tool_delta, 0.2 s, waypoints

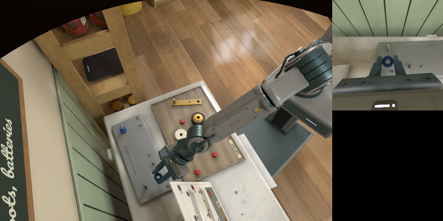R -91 824 207, -62 72 -31, -46 -1 89, 29. Base. Camera 919, -7 86 50, 100 8 0

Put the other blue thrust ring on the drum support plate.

R500501501500500500471 B500500500
